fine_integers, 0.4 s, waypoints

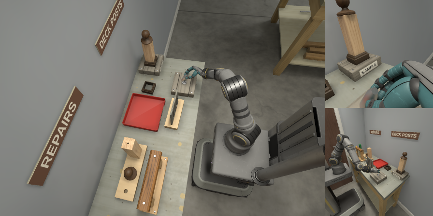R 389 -352 897, 74 31 -60, 39 -92 0, 11, tips 13 26 104, 18 52 106, 3 47 104. Base. Camera 320 360 1879, 16 -42 -89, -98 -20 -8
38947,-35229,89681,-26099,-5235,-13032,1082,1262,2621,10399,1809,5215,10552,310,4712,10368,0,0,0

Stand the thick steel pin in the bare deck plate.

38400,-35546,88481,-25906,-4534,-13995,60,1586,3777,10073,1727,4177,10203,327,4689,10349,-1,5,-1
